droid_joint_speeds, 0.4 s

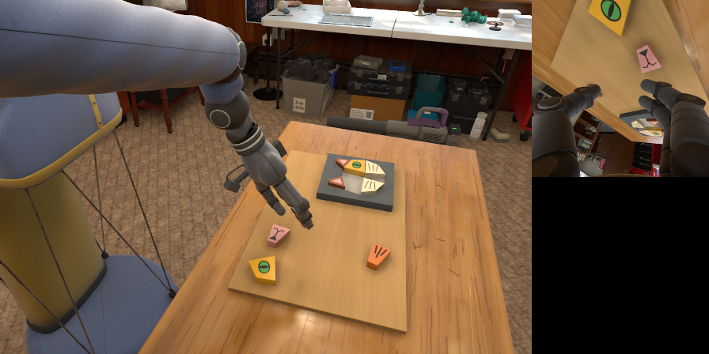R joints 108 33 -113 126 -63 -23 43, 716 -65 881, 46 13 -88, -67 70 -25, 65, tips 0 -44 176, 15 43 178, -15 43 178. Torso joints 608. Base. Camera 832 -646 1393, -24 78 -58, 96 29 0

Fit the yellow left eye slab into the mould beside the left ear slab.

[0.04, 0.31, -0.12, 0.31, -0.11, -0.11, 0.52, 0.57, 0.000, 0.000, 0.000, 0.000, 0.000, 0.000, 0.000, 0.000, 0.000, 0.000, 0.000, 0.000, 0.000]
